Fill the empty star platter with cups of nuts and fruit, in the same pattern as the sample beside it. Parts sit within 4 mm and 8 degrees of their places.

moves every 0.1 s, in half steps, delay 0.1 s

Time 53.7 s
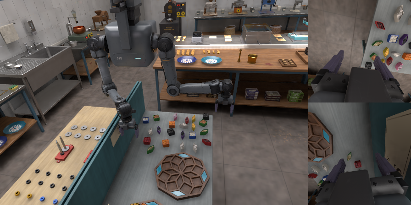C533 R442727500500600500403500524094e403681581 L609726547500600500403500524094e523684571

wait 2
Le506500515
Le512498523
Le514498522
Le516496520
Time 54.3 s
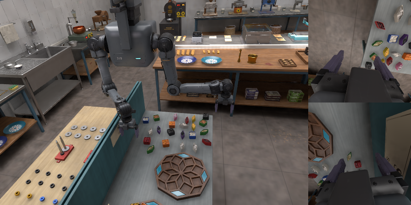C533 R442727500500600500403500524094e403681581 L609726547500600500403500524094e524683574

Le518496520
Le520496518
Le522496518
R500498498 L500500500500500500460e520494516
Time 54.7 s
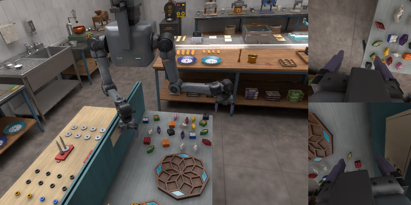C533 R442727500500600500403500524094e403681581 L609726547500600500403500524094e528683578

R499494494498500500500 L500500500500500500460
R496484481494500499500 L500500500500500500460
R490462461488502501500
R486440442482502500500 L498502498500500500460
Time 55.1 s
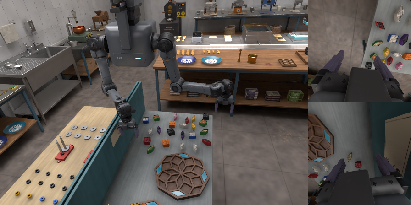C533 R442726498500600498403501524094e403681581 L609726547500600500403500524092e531682580

R485426432476502499500 L492504495500502500468
R483420432474502499500 L483506490500504500500
R485414434474502499500 L464506478500510500500
R487410434474502499500 L443508466500516500500
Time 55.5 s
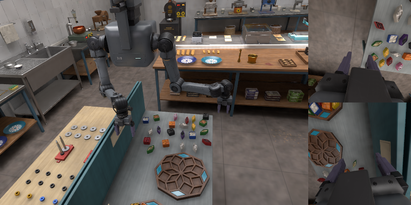C533 R439710484500598481403505525094e400679573 L607727546500600500403500526045e529682580

R487408438474500501500 L424510460500520500500
R486406444476500501500 L412512458500522500500
R487404450474502499500 L408514460500524500500
R487402454474502499500 L408516462500524502500
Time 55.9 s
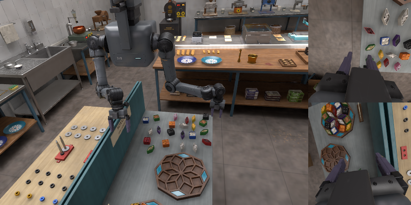C533 R435689471500593462403510524094e396675564 L592729537501600500408500539046e520683585

R486402460474500499500 L405518468500524502500
R488400464474500499500 L403520471500524500500e462492534
R487400470474500499500 L402522477500524500500e468490539
R487398474474500499500 L401522481500524500500e468490537
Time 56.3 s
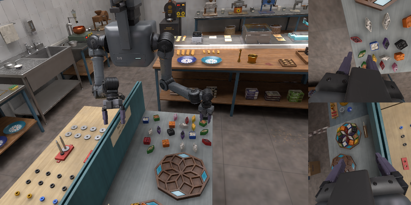C533 R432667462500583445404515523094e392671557 L570733530500600501417500556046e510682592

R486396478474500499500 L401522485498524502500e474488537
R486396482474500499500 L400522491498524502500e488486537
R485396488474500497500 L400522497500524500500e500486538
R485396494474500497500 L401520501500524500500e504486537
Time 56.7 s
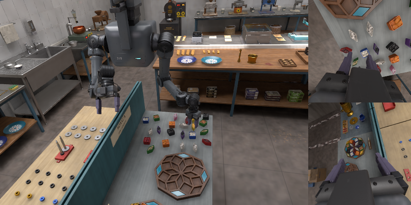C533 R430647457501572431404519519094e388666550 L551737527500600500427500569046e506679601

R486398498474500499500 L401520507500524500500e503486532
R486398502474500499500 L400520513500524502500e501486532
R485398508474500499500 L401518522500524502500e502484536
R486400515474498499500 L403516526500524500500e514482536
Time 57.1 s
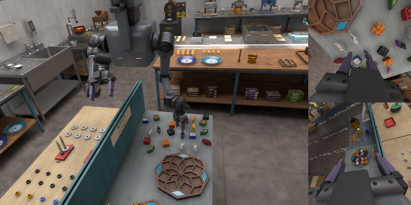C533 R426621456502555416404525514094e385660544 L526743528500600500443500582046e507676609

R490400517474498499500 L404514528500524500500e525482529
R492402521474498499500 L406512532500524502500e532488522
R493402525474498501500 L406510536500524502500e539494512
R499404528476498501500 L409508542500524502500e542498499
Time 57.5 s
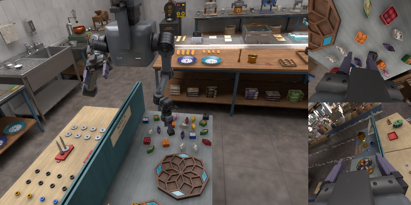C533 R424598460503537407404527508094e382655539 L504746535501600500460500591046e514673616

R503406530474496499500 L410506547500524502500e539500488
R504410535474496499500 L414504549500522500500e533508477
R506418535476498501500 L425502546502520500500
R507432531480498502500 L438500538502518502500
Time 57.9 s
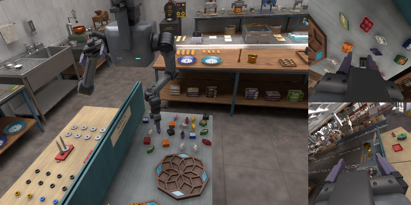C533 R424578467505518402404528500094e380647533 L485748545501600499477501597046e523673613

R506456523488498501500 L461500524500512502500
R505480513494498501500 L482500514
R502492504
L498500500
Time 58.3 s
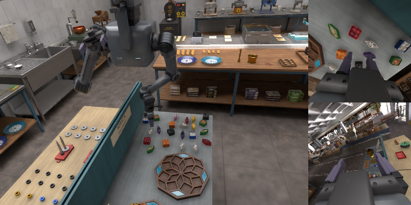C533 R425567473506508401404527496094e378642530 L475748551500600500486501599046e524675610

R500500500
hold
hold
B496504496
B489511490
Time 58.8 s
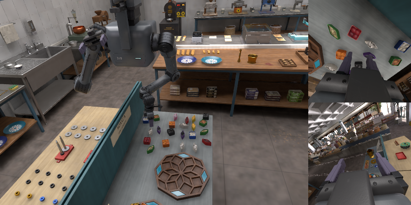C533 R425567473507508401404526496094e378642530 L475748551500600500485500599046e524675611

B482519483
B475526477
B470532472
B465537467
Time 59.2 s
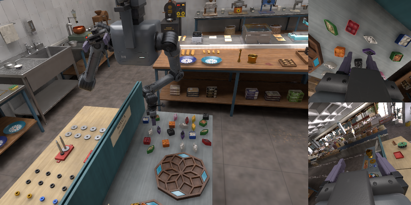C533 R428567479502508400403526500094e384642539 L482748556500600500490500600046e533675612

B461542463
B458545460
B456548458
B455549457
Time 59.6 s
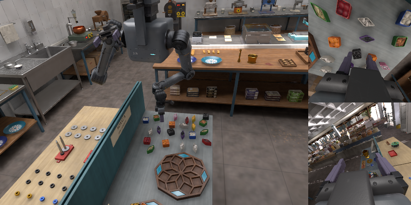C533 R437567495491508401404526511094e400642559 L499748565500600500501500600046e557675615

B455548457
B456547459
B459544461
B463541464
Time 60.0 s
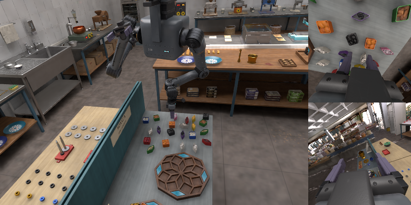C533 R450567512478508403406526524094e422642581 L521748573500600500515500599046e584675615

L498498500500502500500 B467536468
L498500500 B471530473
B477524478
B483517484
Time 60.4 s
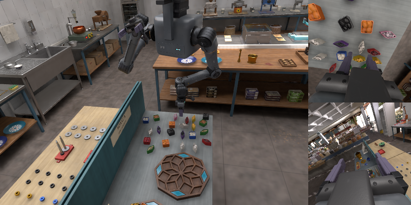C533 R461567523468508406409526533094e440642594 L538748577500600500526500597046e605675612

B490510491
hold
hold
hold
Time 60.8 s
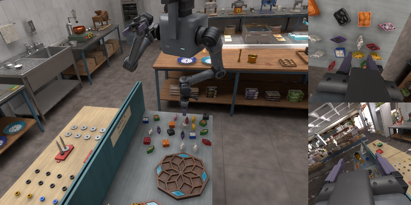C533 R465567527465508407411526536094e446642599 L544748578500600500529500596046e612675611

hold
hold
hold
hold
R500506500 L500506500e500506500
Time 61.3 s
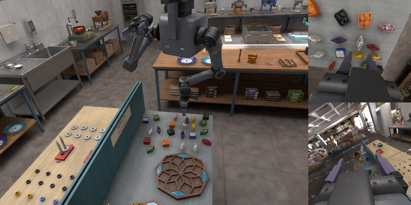C533 R465567526465508407410526536094e446642598 L543748578500600500528500596046e612675611

R500518500e500518500 L500518500e500518500
R500532500e500532500 L500532500e500532500
R500544500e498542504 L500546500e499536510
R500550500e493546507 L500552500e498534518
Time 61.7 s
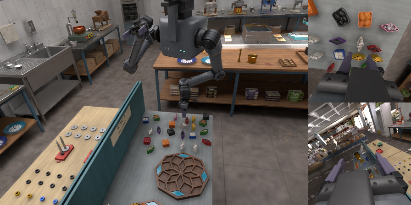C533 R465572526465508407410526536094e446646599 L543753578500600500528500596046e612679611

R500548500e495544506 L502548502e501534512
R500540500e500540500 L500540500e502538502
R500538500e500540498 L500538498e500540500
R500538500e500540498 L500538500e500542498
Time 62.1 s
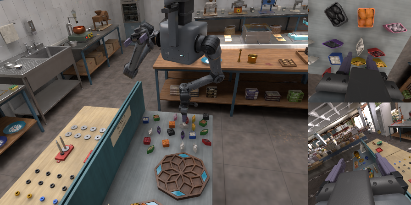C533 R465582526465508407410526536094e445656600 L543764578500600500528500596046e611687614

R500540500e502540498 L500538500e500542496
R500536500e502538496 L500536498e501542494
R500526500e507532491 L500526500e502546480
R500512500e507518491 L500512502e502530482
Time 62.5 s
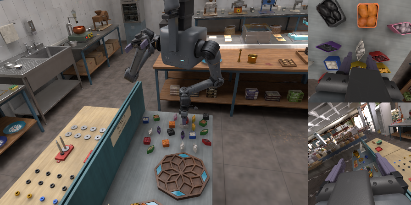C533 R465591526465508407410526536094e445665600 L543772578500600500528500596046e611696613

L500504500
hold
hold
L500500500
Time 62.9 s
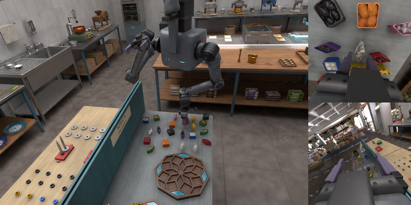C533 R465591526465508407410526536094e446667598 L543773578500600500528500596046e612700611

hold
L500512500
L500524502
L500530504
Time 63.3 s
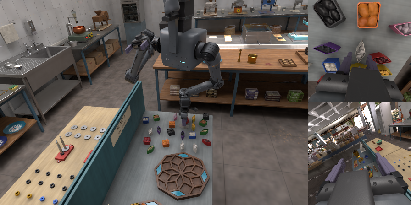C533 R465591526465508407410526536094e446667598 L543775578500600500528500596046e611699612

L500530502
L500524500
L500512500
L500504500
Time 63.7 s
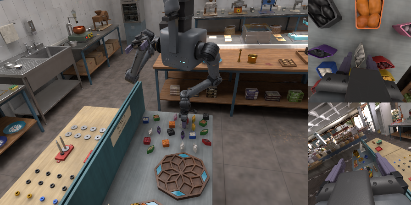C533 R465592526465508407410526536094e446667598 L543780578500600500528500596046e609697619

L500502500
hold
L500500500500500500481
hold
hold
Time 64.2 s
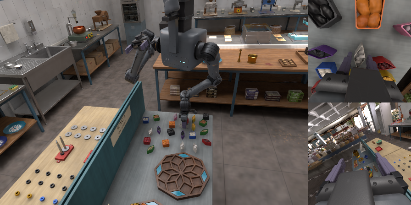C533 R465592526465508407410526536094e446667598 L543781578500600500528500596046e609696620

hold
hold
hold
L500500500500500500495
L500494500
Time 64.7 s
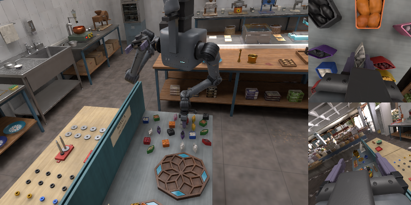C533 R465592526465508407410526536094e446667598 L543781578500600500528500596031e609696620

L500484498
L499468488500498500500
L497454474500496500500e517530415
L493450449500490500500e525542340
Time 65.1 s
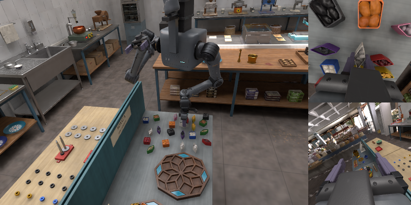C533 R465592527465508407410526536094e446667598 L543775577500600500527500596031e611698616

L494452425502484500500e530532296
L498462403502480498500e518510353
L497474397502476498500e498502447
L493486399502476500500e477508506
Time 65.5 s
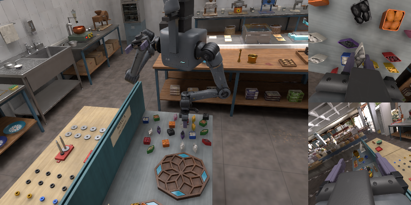C533 R465591526465508407410526536094e446667598 L542766559500600500515500599031e616704582

L493496397500476500500e462514516
L494500391498476500500e450516501
L493500393498478500500e442514482
L493500395498478500500e439512469
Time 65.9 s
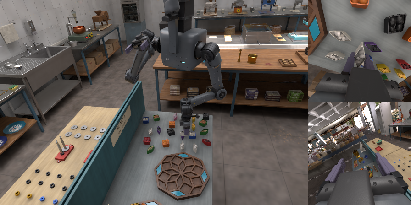C533 R465592526465508407410526536094e446667598 L540765536500600501496499600031e608706583

L493500395498476500500e438510461
L493498395498476500500e436506457
L493498395498478500500e435502453
L493500395500478500500e431498448
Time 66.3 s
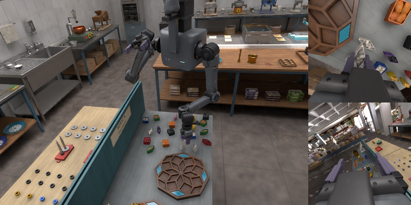C533 R465592526465508407410526536094e446667599 L539765515500600500481500598031e594708575

L493500395500476500500e430492444
L493498395498476500500e428484442
L493498397498478500500e426476440
L494500403498478500500
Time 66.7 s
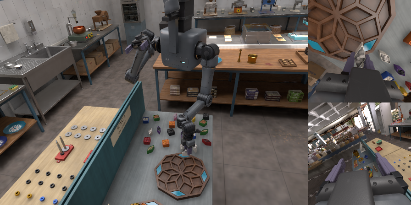C533 R465592526465508407410526536094e446667598 L537765491500600501463499593031e577707562

L496500409498480500500
L497502433498486500500
L498504460498492500500
L500504484
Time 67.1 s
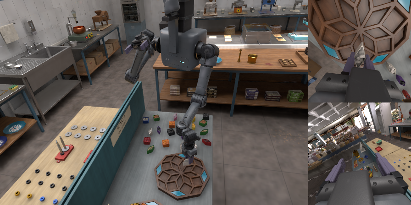C533 R465591526465508407410526536094e446667598 L536765471500600500450500587031e564700550

L500502496
hold
L500500500500498500500
hold
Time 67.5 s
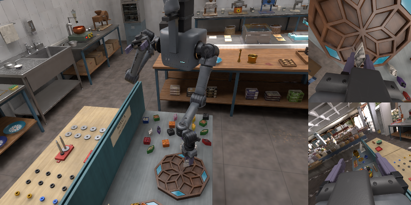C533 R465592526465508407410526536094e446667598 L536766470500600500449500586031e562699549

L500500500
hold
L500512500
L502526498
L502534498
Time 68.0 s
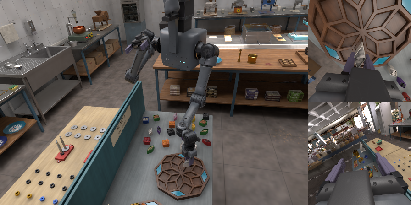C533 R465592526465508407410526536094e446667598 L536767470500600500449500586031e561699549

L502538498
L500534498
L500526498
L500518498
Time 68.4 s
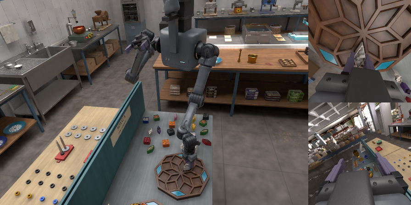C533 R465592526465508407410526536094e446667598 L536775470500600500449500586031e558698549

L500512500500500500510
L500506502500500500505
hold
hold
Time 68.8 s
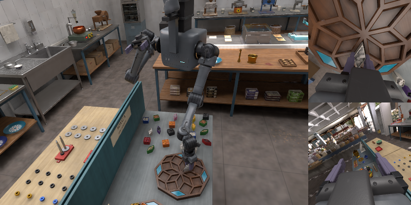C533 R465592526465508407410526536094e446667598 L536778470500600500449500586031e557697549

hold
hold
hold
L500492500
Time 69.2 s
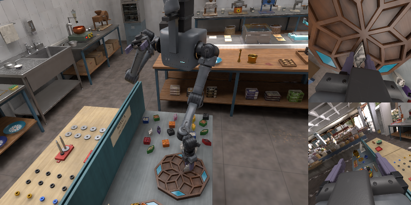C533 R465592526465508407410526536094e446667598 L536778470500600500449500586036e557697549

L500484500
L500474498
L500468500500500500510
L501470510500498500500
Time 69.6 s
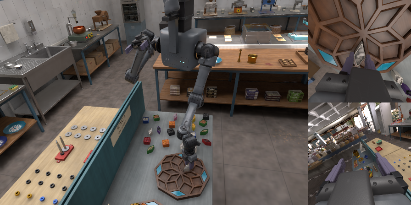C533 R465592526465508407410526536094e446667598 L536774470500600500449500586036e558698549

L501480524500494500500
L501492550500488500500e515518532
L502498575502482500500e523524547
L504500593502478500500e544530559
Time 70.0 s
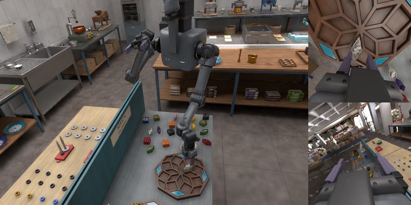C533 R465592526465508407410526536094e446667598 L536770476500600499444500583046e562701554

L509500602500476498500e567532566
L513502604500474498500e581528567
L515502604502474500500e585520568
L517502604502476500500e581512565
